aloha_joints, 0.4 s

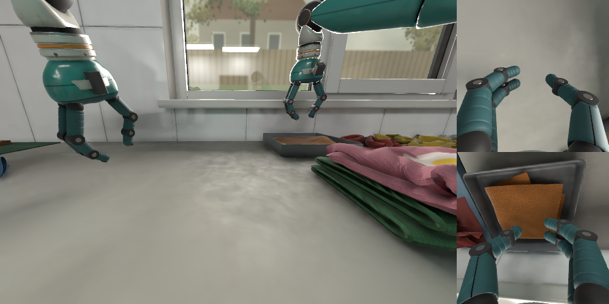R joints 115 54 -61 65 78 -101 -55, 674 -234 901, 13 -10 -99, 1 99 -10, 34, tips 0 -26 146, 12 25 147, -12 25 147. L joints 105 86 -67 131 80 -81 -132, 479 229 841, 31 0 -95, 86 -42 28, 39, tips 0 29 146, 12 -28 147, -12 -28 147. Torso joints 338. Base. Head 0 15. Camera 183 0 907, 97 0 -26, 0 -100 0
[1.833, 1.496, -1.174, 2.285, 1.400, -1.414, -2.310, 0.31, 0.000, 0.029, 0.146, 0.012, -0.028, 0.147, -0.012, -0.028, 0.147, 2.004, 0.939, -1.064, 1.131, 1.366, -1.761, -0.957, 0.27, 0.000, -0.026, 0.146, 0.012, 0.025, 0.147, -0.012, 0.025, 0.147, 0.338, 0.000, 0.000, 0.000, 0.000, 0.262]

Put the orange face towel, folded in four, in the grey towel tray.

[1.833, 1.496, -1.173, 2.285, 1.400, -1.413, -2.310, 0.31, 0.000, 0.029, 0.146, 0.012, -0.027, 0.147, -0.012, -0.028, 0.147, 2.009, 0.771, -1.129, 0.897, 1.302, -1.748, -1.025, 0.24, 0.000, -0.025, 0.146, 0.012, 0.024, 0.147, -0.012, 0.023, 0.147, 0.338, 0.000, 0.000, 0.000, 0.002, 0.262]
